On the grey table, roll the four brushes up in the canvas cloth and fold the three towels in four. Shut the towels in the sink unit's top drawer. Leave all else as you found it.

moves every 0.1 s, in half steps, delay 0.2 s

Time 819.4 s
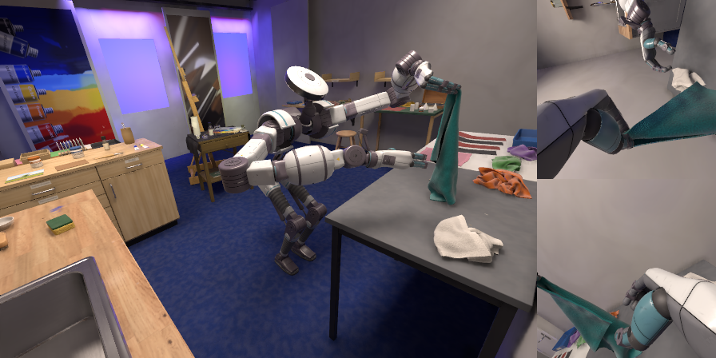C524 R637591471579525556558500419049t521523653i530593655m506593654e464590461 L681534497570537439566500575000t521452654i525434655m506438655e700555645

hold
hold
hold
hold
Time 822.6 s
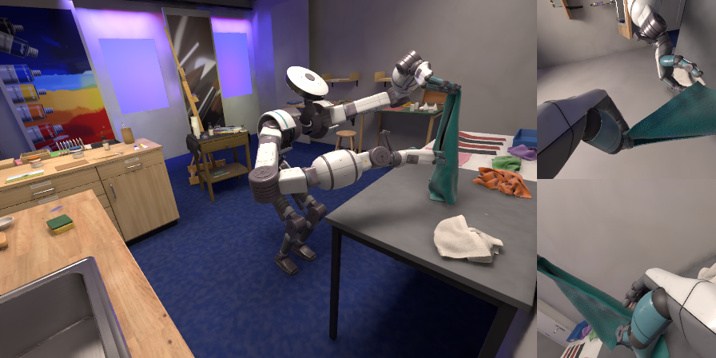C524 R664595485574521564565500424040t521528653i530588654m506588654e494602457 L681534497570537439566500575000t521452654i525434655m506438655e700555645

hold
hold
hold
hold
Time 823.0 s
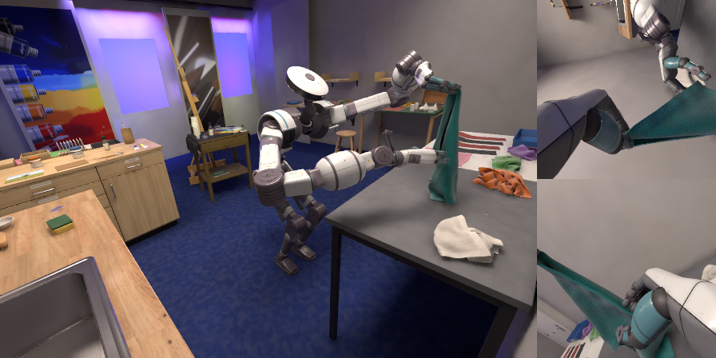C524 R666596487574521563565500424040t521528653i530588654m506588654e496604457 L680534497570537439566500575000t521452654i525434655m506438655e700555645

Rt500501500m500499500
Rt500504500i500496500m500496500
Rm500496500
Rt500504500i500496500m500496500
Rt500503500i500496500m500496500
Rt500503500i500496500m500496500
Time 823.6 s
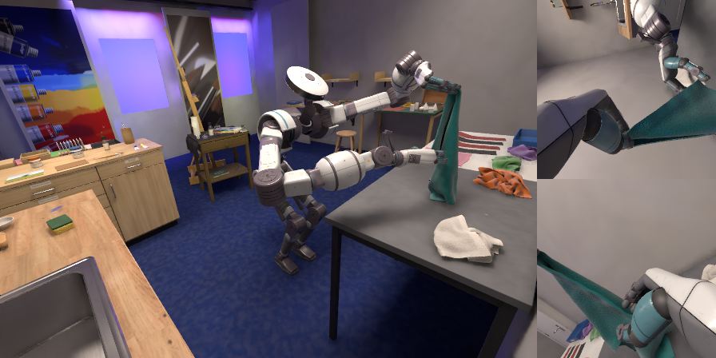C524 R666596487574521564565500424032t522531653i530584654m506584654e496604457 L681534497570537439566500575000t521452654i525434655m506438655e700555645

Rt500503500i500496500m499496500
Rt500503500i500496500m499496500
Rt500503500i500496500m500495500
Rt500503500i500496500m500495500
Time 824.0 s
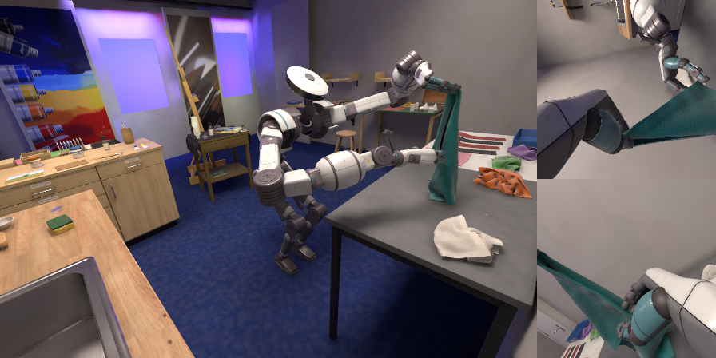C524 R666596487574521564565500424024t522535653i530580654m506579654e496604457 L681534497570537439566500575000t521452654i525434655m506438655e700555645

Rt499504500i500496500m500495500
Rt499504500i500496500m500495500
Rt500504500i500495500m500495500
Rt500504500i500495500m500495500
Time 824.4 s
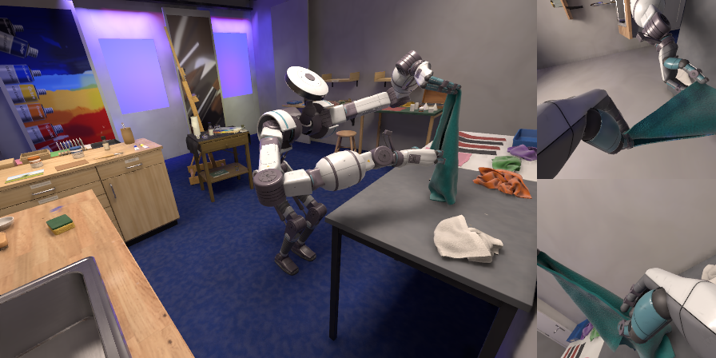C524 R666596487574521564565500424014t521539653i530574654m506573654e496604457 L681534497570537439566500575000t521452654i525434655m506438655e700555645

Rt500504500i500495500m500495500
Rt500504500i500495500m500495500
Rt500504500i500495500m500495500
Rt500505500i500494500m500495500
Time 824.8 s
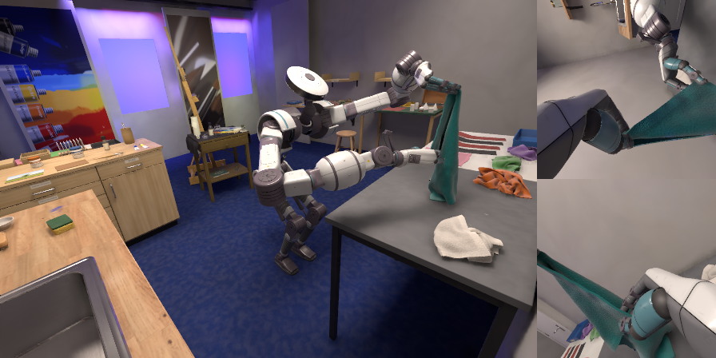C524 R666596487574521564565500424002t521544653i530568655m506566655e496604457 L681534497570537439566500575000t521452654i525434655m506438655e700555645

Rt500506500i500493499m500495500
Rt501508498m500497499
Rt502521493i499486494m501492496
Rt503532488i498479491m501489494
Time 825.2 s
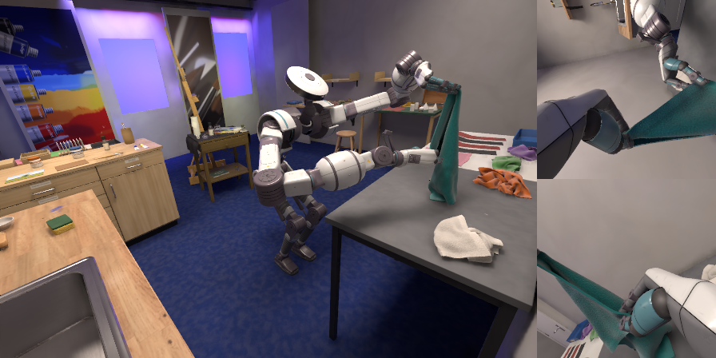C524 R666596487574521563565500424001t521543655i530566656m505563656e496604457 L681534497570537439566500575000t521452654i525434655m506438655e700555645

Rt504535486i498477490m501488494
hold
hold
hold
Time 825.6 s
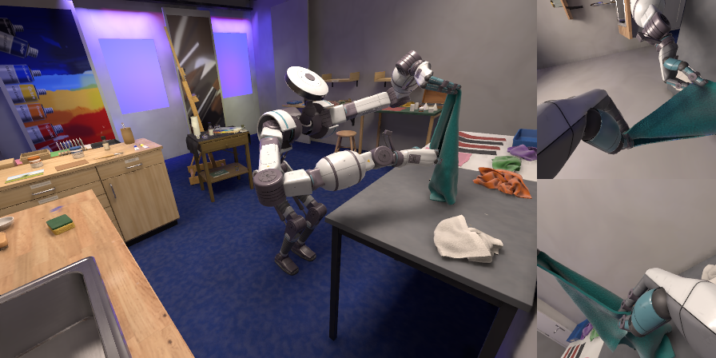C524 R666596487574521564565500424000t522545654i531565656m504561655e496604457 L681534497570537439566500575000t521452654i525434655m506438655e700555645

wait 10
R492496497498502502500 L500500504500496504500
R484492495496502504500 L498500506497492508500
R478486494494502506500 L495498508497490510500
R474484494492504505500 L495498510497490512500e498492502
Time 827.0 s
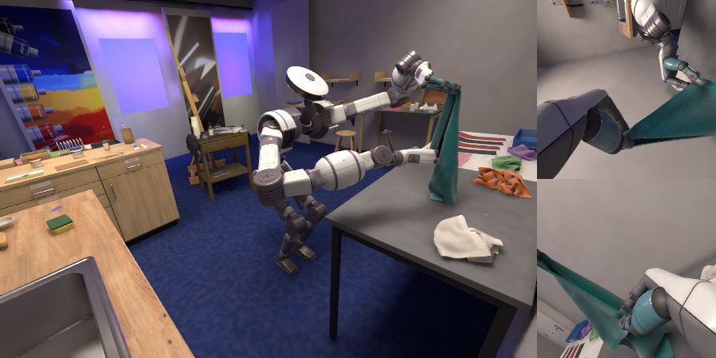C524 R665595487575523563564500423000t521545654i530565656m504560655e495603457 L681534498570539440564503577000t521452654i525434655m506438655e700555645

R475482492490504505500 L497500512497488512500
R475480492489504507500 L497500512495486514500
R473478492489504509500 L497500512495486514500
R471478492487504509500 L497498512495486516500
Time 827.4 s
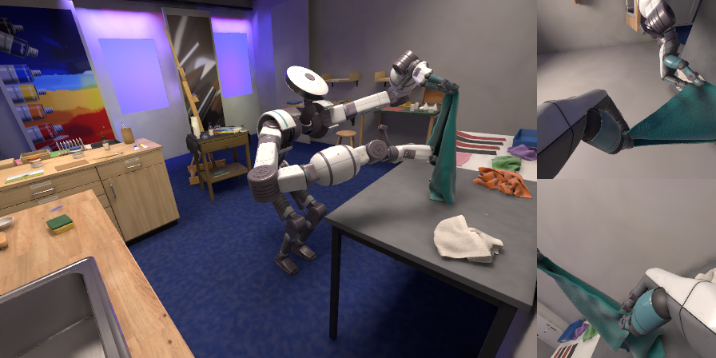C524 R659592485575530559562497422000t521545654i530565656m504560655e490598456 L680534500572543445556510582000t521452654i525434655m506438655e700554645

R470474494487504507500t504534486e474458498 L497498514495484516500
R470472494487504509500e474456498 L495498514495482518500
R470468496487504509500e478458500 L497498514495482518500
R470466494485506509500 L497498516495482518500
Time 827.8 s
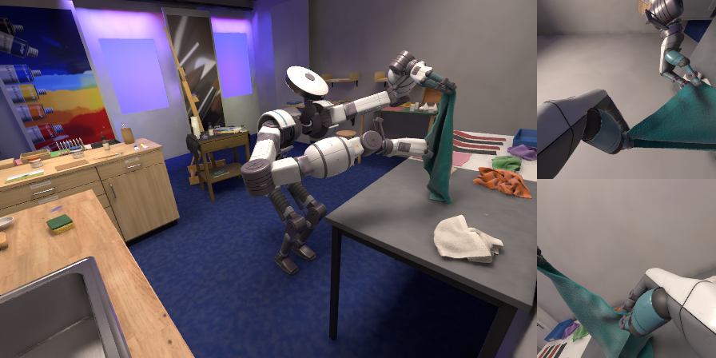C524 R653587483575539553560494420000t521545654i530565656m504561655e485590456 L679534503572550452545519587000t521452654i525434655m506438655e700554645

R470464494485506509500 L497498516495482518500
R472464496485506511500 L495500516495482518500
R472462496485506511500 L497500516495480520500
R472462498485504511500 L497500516495480520500
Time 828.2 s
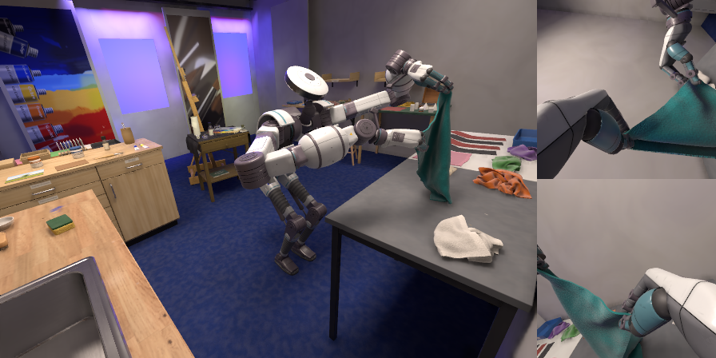C524 R648581482574548547557490419000t521545654i530565656m504561655e482585456 L679534506571557458533527591000t521452654i525434655m506438655e699553644

R472460498485504511500 L497498516495480520500
R474458498485506511500e492456503 L497498516495480520500e496488494
R476456500485506511500e494456504 L497498516495478520500e498488498
R478456502485506511500e496458504 L497500518495478520500e496488494
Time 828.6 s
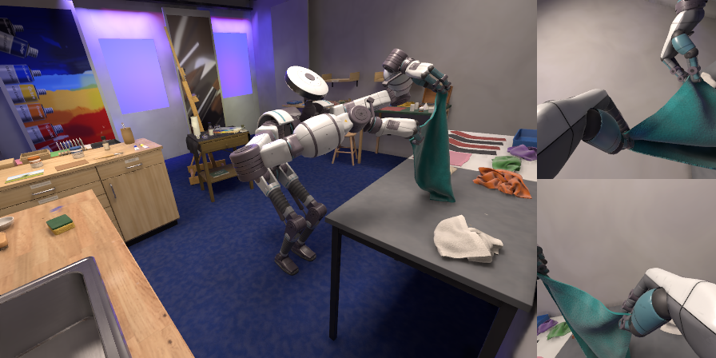C524 R642573481572558538555486418000t521545654i530565656m504561655e479577457 L678534510567565465515534593000t521452654i525434655m506438655e699552643

R478456502485506511500 L497500518495480520500e498492496
R480456503485506511500 L499498516495480520500
R482456503485506511500 L499498516495480520500
R482456505485506509500 L497500516495480518500
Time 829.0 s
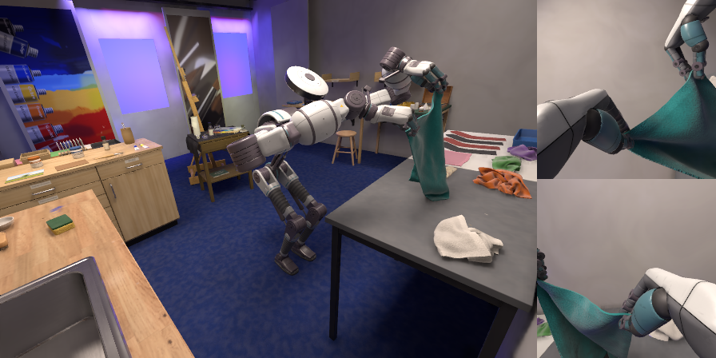C524 R636563481568568527552481417000t521545654i530565656m504560655e478567458 L677535514561574473494539592000t521452655i525434655m506438655e699550642

R484454505485506509500 L497500516495482518500
R485456507485504509500 L497498516495482518500
R487456507487504509500 L499498516495482518500
R487458507487506509500e514458507 L499500516495482518500
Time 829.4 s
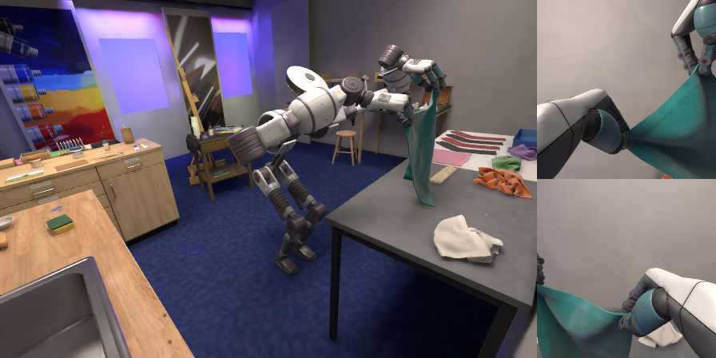C524 R632554481565574517551475417000t521545654i530565656m504560655e479560458 L676535518554581477476541588000t521452655i525434655m506438655e698549641

R489460507487506509500e516458507 L499500514495482516500
R491460509487504509500e516460507 L499500514495484516500
R493462508489504509500e514460507 L499498514495484514500
R493464508489504507500e518466507 L501500512497486514500
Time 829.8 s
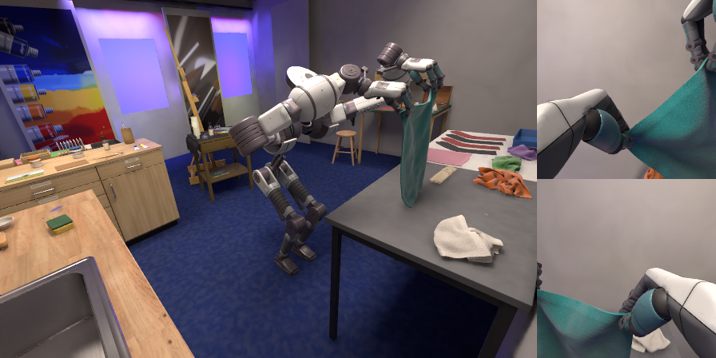C524 R630546482560579508549471418000t521545654i530565656m504560655e482552460 L676535521546586480461540583000t521452655i525434655m506438655e698548640

R495466510489504507500e516470505 L499500512497486512500
R495470508489504507500e518470507 L499500510497488512500
R497470508492504505500e512470507 L499498510497488512500
R497476508494504504500 L499500508497490510500
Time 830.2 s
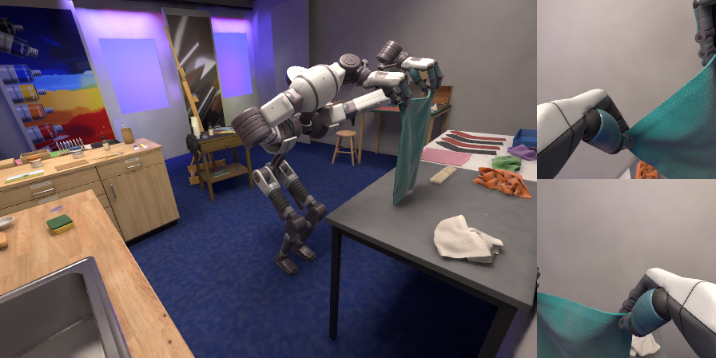C524 R628540484556583502549468419000t521545654i530565656m504560655e485547461 L675535523541589481451539578000t521452655i525434655m506438655e698548640

R498484506496502502500
L500500502
hold
hold
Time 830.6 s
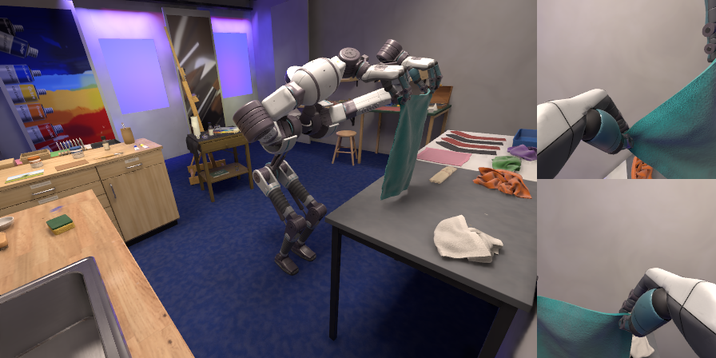C524 R628535485554584497548466419000t521545654i530565656m504560655e487542462 L675535525537591482445537575000t521452655i525434655m506438655e698547640

hold
hold
hold
hold
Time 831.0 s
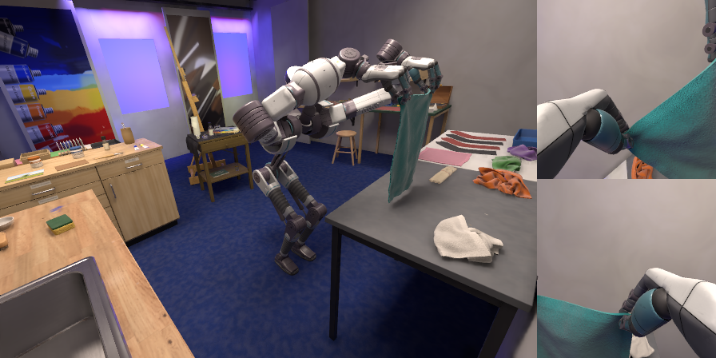C524 R628535485554584497548466419000t521545654i530565656m504560655e487542462 L675535525537591482445537575000t521452655i525434655m506438655e698547640

hold
hold
hold
hold
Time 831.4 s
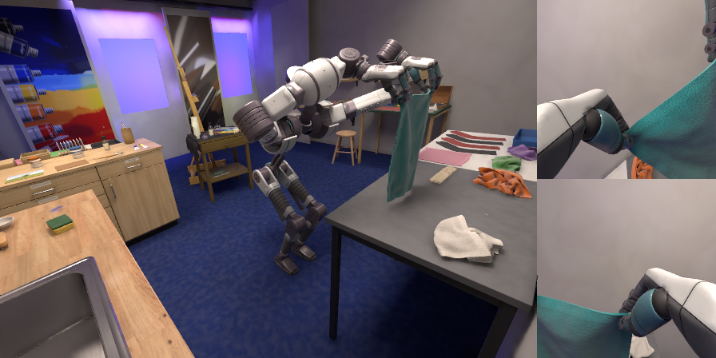C524 R628535485554584497548466419000t521545654i530565656m504560655e487542462 L675535525537591482445537575000t521452655i525434655m506438655e698547640

hold
hold
hold
hold
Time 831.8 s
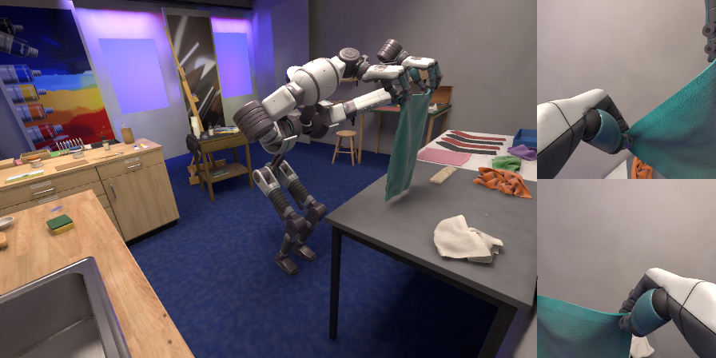C524 R628535485555584497548466419000t521545654i530565656m504560655e487542462 L675535525537591482445537575000t521452655i525434655m506438655e698547640

hold
hold
hold
hold
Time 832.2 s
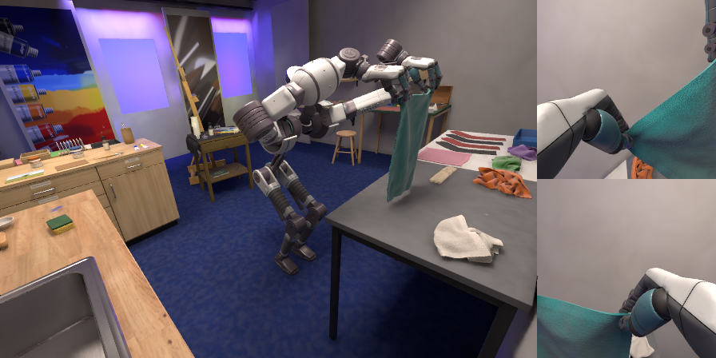C524 R628535485555584497548466419000t521545654i530565656m504560655e487542462 L675535525537591482445537575000t521452655i525434655m506438655e698547640

hold
hold
hold
hold
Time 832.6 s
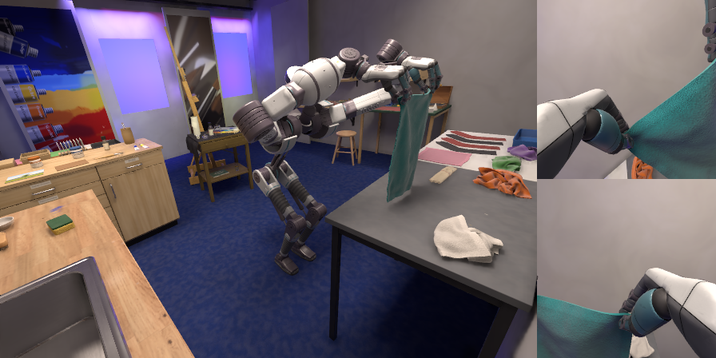C524 R628535485555584497548466419000t521545654i530565656m504560655e487542462 L675535525537591482445537575000t521452655i525434655m506438655e698547640

hold
hold
hold
hold
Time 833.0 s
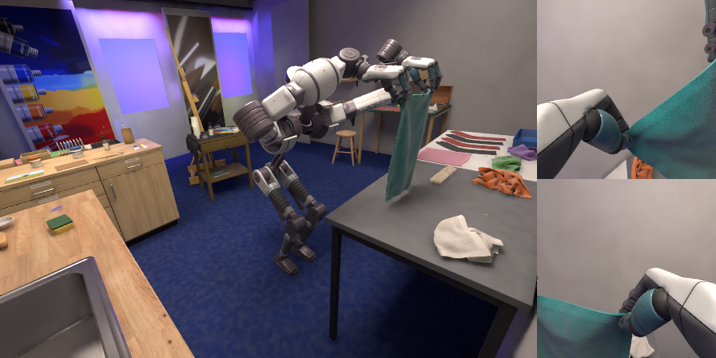C524 R628535485555584497548466419000t521545654i530565656m504560655e487542462 L675535525537591482445537575000t521452655i525434655m506438655e698547640

hold
hold
hold
hold
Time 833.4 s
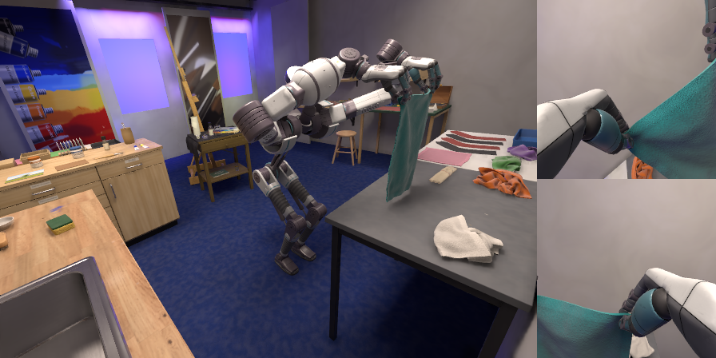C524 R628535485555584497548466419000t521545654i530565656m504560655e487542462 L675535525537591482445537575000t521452655i525434655m506438655e698547640

hold
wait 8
B499498500
B498493500
B496487500
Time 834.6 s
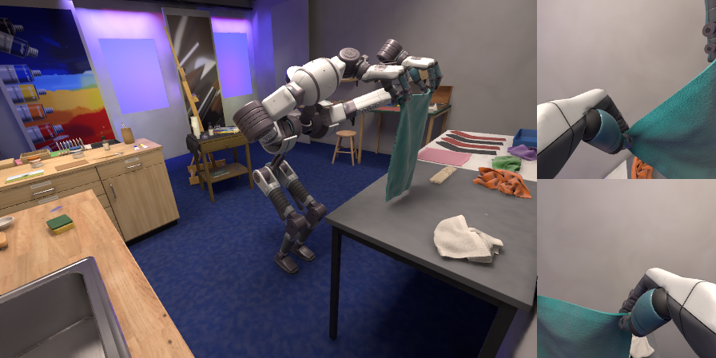C524 R628535485554584497548466419000t521545654i530565656m504560655e487542462 L675535525537591482445537575000t521452655i525434655m506438655e698547640

B493481500
B491476500
B490472500
B489468500
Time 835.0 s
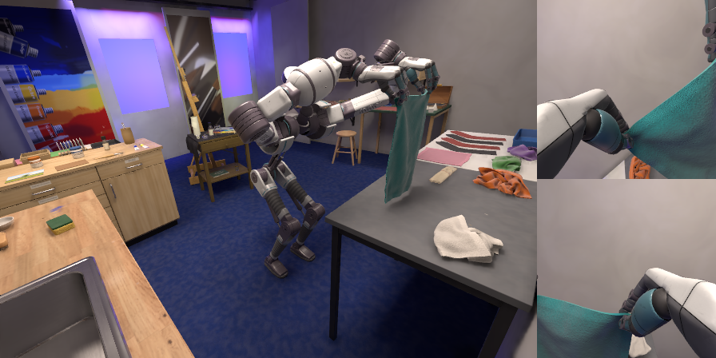C524 R621536482554584497548466419000t521545654i530565656m504560655e480542459 L668535522537591482445537575000t521452655i525434655m506438655e691547637

B488465500
B488463500
B487462500
B487462500
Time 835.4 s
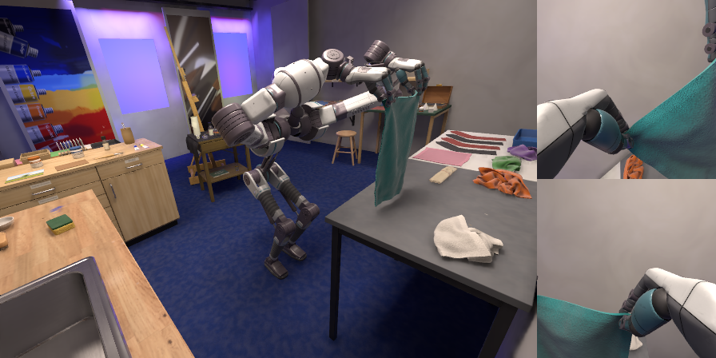C524 R609535477554584497548466419000t521545654i530565656m504560655e469542455 L656535517537591482445537575000t521452655i525434655m506438655e681547633

B487463501
B488465501
B488467500
B490470500
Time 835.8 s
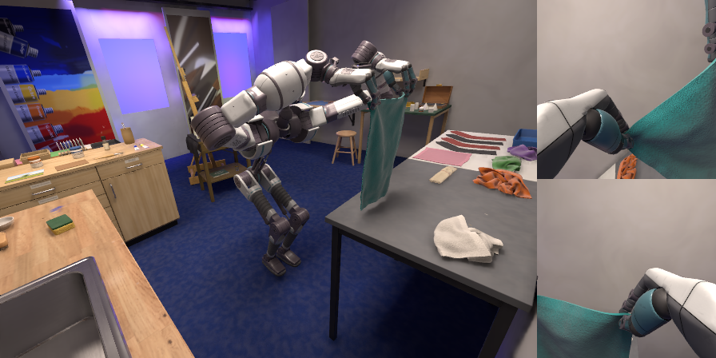C524 R593535471555584497548466419000t521545654i530565656m504560655e454542449 L640535511537591482445537575000t521452655i525434655m506438655e665547627

R502500500 B491474500
B493479500
B494485500
B496490500
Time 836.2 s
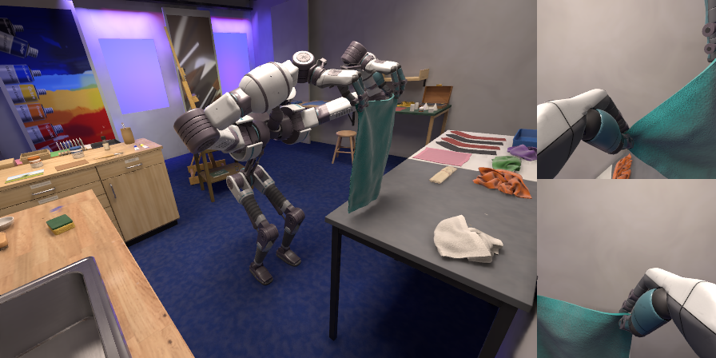C524 R580535466555584497548466419000t521545654i530565656m504560655e440542443 L627535506537591482445537575000t521452655i525434655m506438655e650547621

L504502502500500502500
hold
hold
hold
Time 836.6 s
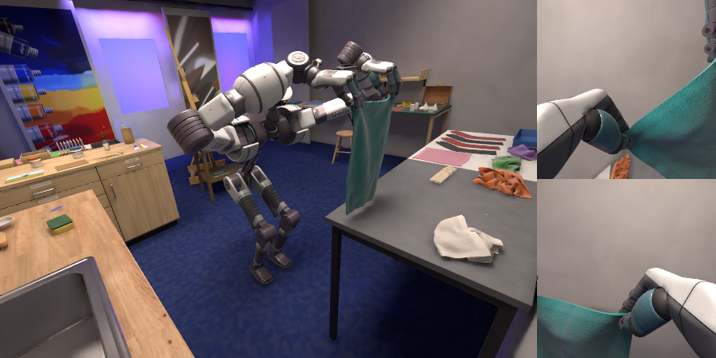C524 R578535465555584497548466419000t521545654i530565656m504560655e437542442 L625535505537591482445537575000t521452655i525434655m506438655e648547620

hold
hold
hold
hold
